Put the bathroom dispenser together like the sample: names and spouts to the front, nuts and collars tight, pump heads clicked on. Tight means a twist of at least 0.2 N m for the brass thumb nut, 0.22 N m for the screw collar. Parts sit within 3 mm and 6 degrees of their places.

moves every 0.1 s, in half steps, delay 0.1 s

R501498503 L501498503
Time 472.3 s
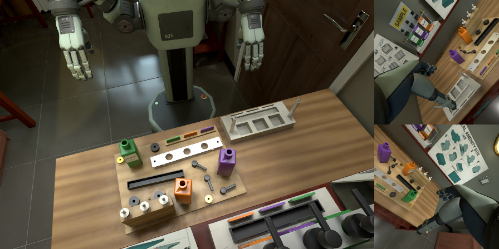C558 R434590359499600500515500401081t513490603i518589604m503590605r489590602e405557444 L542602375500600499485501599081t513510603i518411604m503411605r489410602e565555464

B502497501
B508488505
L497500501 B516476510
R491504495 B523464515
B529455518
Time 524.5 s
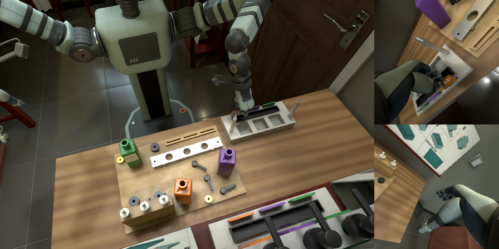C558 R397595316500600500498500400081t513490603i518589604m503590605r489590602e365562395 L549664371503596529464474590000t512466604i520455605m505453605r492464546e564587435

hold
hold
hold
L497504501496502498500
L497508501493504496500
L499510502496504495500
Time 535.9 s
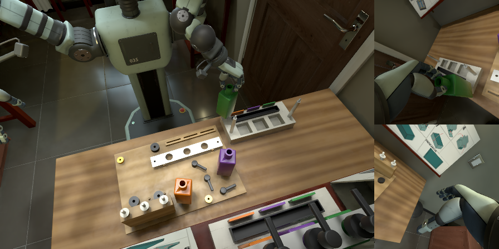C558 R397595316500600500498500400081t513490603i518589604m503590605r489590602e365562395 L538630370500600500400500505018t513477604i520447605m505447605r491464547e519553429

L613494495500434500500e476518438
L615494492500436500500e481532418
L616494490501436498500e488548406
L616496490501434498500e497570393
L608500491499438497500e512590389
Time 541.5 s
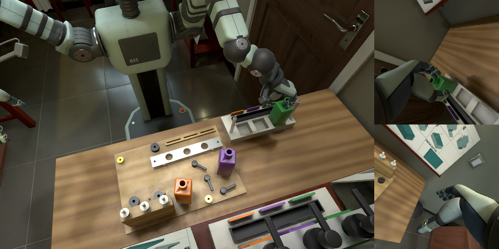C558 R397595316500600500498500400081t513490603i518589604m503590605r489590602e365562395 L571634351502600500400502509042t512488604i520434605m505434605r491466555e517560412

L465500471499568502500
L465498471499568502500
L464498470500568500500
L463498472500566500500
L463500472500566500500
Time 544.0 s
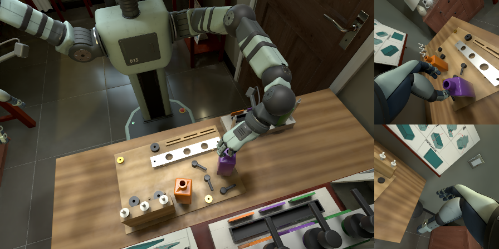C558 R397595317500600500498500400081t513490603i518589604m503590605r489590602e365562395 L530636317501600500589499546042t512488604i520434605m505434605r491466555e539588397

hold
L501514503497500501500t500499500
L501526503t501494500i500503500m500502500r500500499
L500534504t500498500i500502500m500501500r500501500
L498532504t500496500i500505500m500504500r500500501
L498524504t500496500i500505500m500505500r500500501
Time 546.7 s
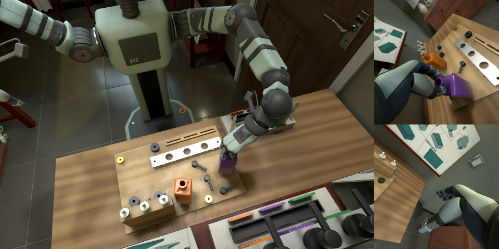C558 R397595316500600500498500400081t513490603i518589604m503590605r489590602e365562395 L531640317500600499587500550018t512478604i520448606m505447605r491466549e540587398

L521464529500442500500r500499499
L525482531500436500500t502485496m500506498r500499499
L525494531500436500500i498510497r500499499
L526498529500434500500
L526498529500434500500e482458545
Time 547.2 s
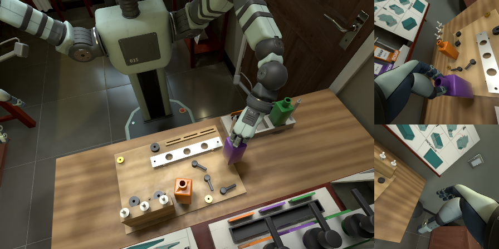C558 R397595316500600500498500400081t513490603i518589604m503590605r489590602e365562395 L538634325500600499544501590017t512478604i521448606m506448605r491464547e536567414

L525496531500434500500e480464539
L525496531500434500500
L525498531501434498500
L525498531501436498500
L525496531500436500500
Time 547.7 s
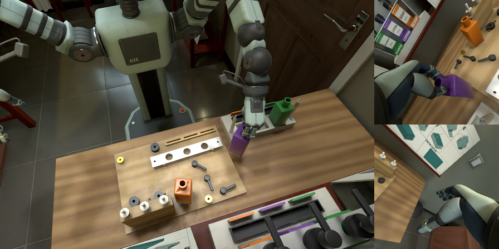C558 R397595316500600500498500400081t513490603i518589604m503590605r489590602e365561395 L544634332500600499485501599017t512478604i521448606m506448605r491464547e529559423

L526496529500434500500
L526496529500434500500
L525498531500434500500
L526498529500436500500
L525498531502434501500
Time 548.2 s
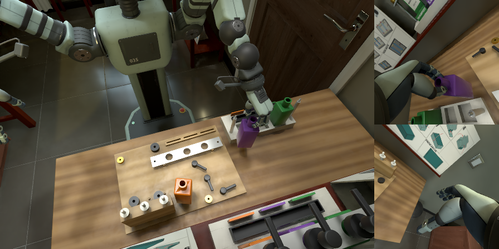C558 R397595316500600500498500400081t513490603i518589604m503590605r489590602e365561395 L551633340500600498433501574017t512478604i521448606m506448605r491464547e519556422

L525498531502434501500t503485496
L525498531500434500500
L526498529500434500500
L526496529501434498500
L526496529501434498500
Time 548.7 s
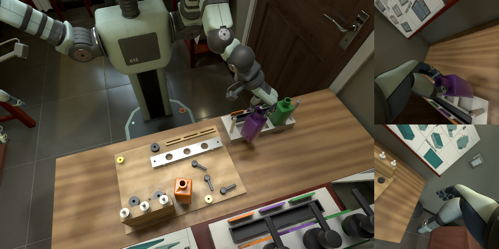C558 R397595316500600500498500400081t513490603i518589604m503590605r489590602e365561395 L557633346500600499404500529018t513478604i521448606m506448605r491464547e513557417

L525498531500434500500
L525498531502436501500
L526498532502436501500
L527498530500434500500
L527498530500434500500
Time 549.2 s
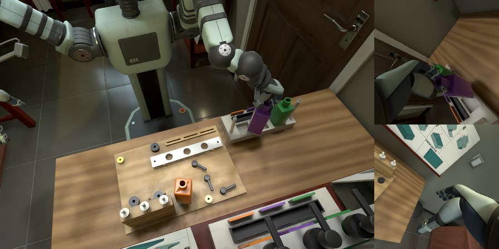C558 R397595316500600500498500400081t513490603i518589604m503590605r489590602e365562395 L564633354500600499405500470018t513478604i521448606m506448605r491464547e509563406

L526498529500436500500
L524502528502442501500
L519504523502450501500
L513504518500468500500
L506504510500484500500
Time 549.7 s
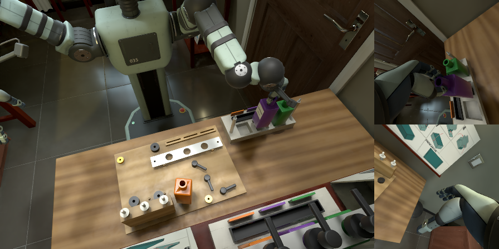C558 R397595316500600500498500400081t513490603i518589604m503590605r489590602e365562395 L570633360500600499433499426018t513478604i521448606m506448605r491464547e510576393

L503504508500492500500
L502506505
hold
hold
hold
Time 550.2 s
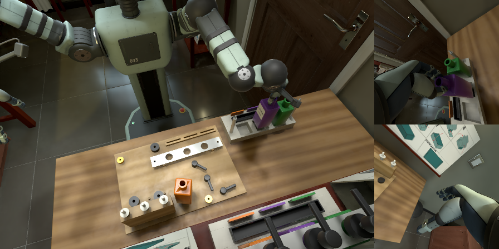C558 R397595316500600500498500400081t513490603i518589604m503590605r489590602e365562395 L570634360500600499436499423018t513478604i521448606m506448605r491464547e510577392

L498478504
L499456502
L501428503500504500500
L501414503500512500500
L500420504500534500500
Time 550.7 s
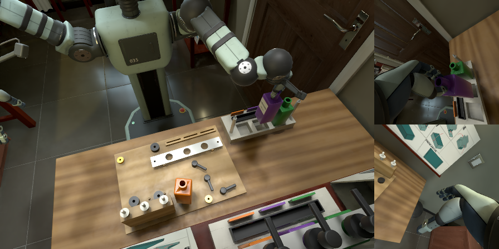C558 R397595316500600500498500400081t513490603i518589604m503590605r489590602e365562395 L570621360500600500433500426018t513478604i521448606m506448605r491464547e505576392

L502442505500554500500
L502466505498564499500
L502486505498568499500
L501496503498568499500
L500498500498568499500
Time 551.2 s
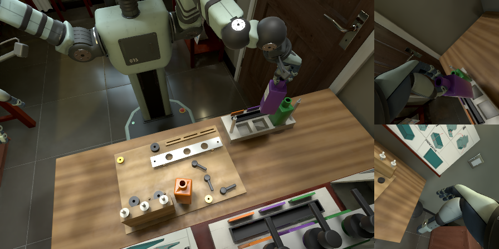C558 R397595317500600500498500400081t513490603i518589604m503590605r489590602e365562395 L570613361500600500404500472017t513478604i521448606m506448605r491464547e506559412

L500498500500568500500
L499496502500568500500
L501496503498568499500
L503498504498566499500e523484564
L503510504500554500500e487490529
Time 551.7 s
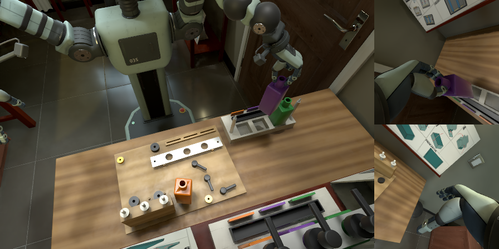C558 R397595316500600500498500400081t513490603i518589604m503590605r489590602e365562395 L570613361501600499405501532017t513478604i521448606m506448605r491464547e512551431

L501522503500540500500e468496501
L497528501499532502500e479498496
L497532501499528502500e501500498
L500554504500520500500e515504492
L502574505500512500500e523508482
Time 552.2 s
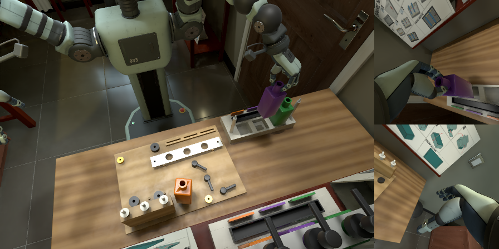C558 R397595316500600500498500400081t513490603i518589604m503590605r489590602e365562395 L570620360501600499418501557017t513478604i521448606m506448605r491464547e508551432

L501568503
L501548503
L499526502
L499512502498500499500
L499506502
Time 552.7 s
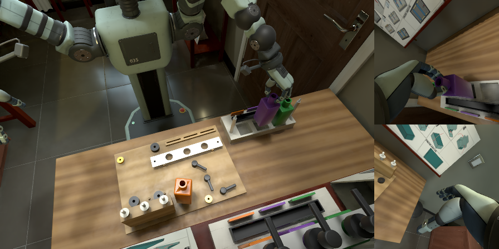C558 R397595316500600500498500400081t513490603i518589604m503590605r489590602e365562395 L571633361501600499420501560017t513478604i521448606m506448605r491464547e512552428

L501506503
Lm499504499
hold
L499498502
hold
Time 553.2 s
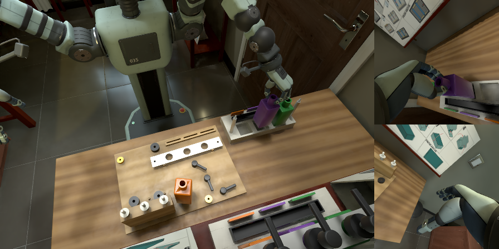C558 R397595316500600500498500400081t513490603i518589604m503590605r489590602e365562395 L571634361501600499420501560018t513478604i521448606m505448605r491464547e513552427

hold
hold
L498510504501502503500
L498520504
L498522504501502503500
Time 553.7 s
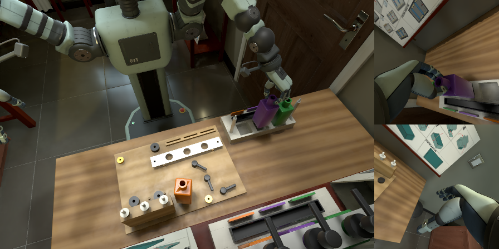C558 R397595316500600500498500400081t513490603i518589604m503590605r489590602e365562395 L570636361500600499420500561018t513478604i521448606m505448605r491464547e514553427

L499516502
L499514502
L499512502
Lt501485496i498511496
hold
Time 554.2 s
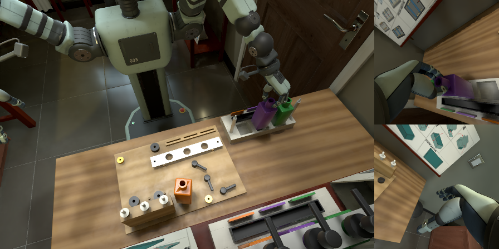C558 R397595317500600500498500400081t513490603i518589604m503590605r489590602e365562395 L570639361500600499421500561017t513478604i521448606m505448605r491464547e515553426

hold
L503496504
L500484504
L501476503
L501472503
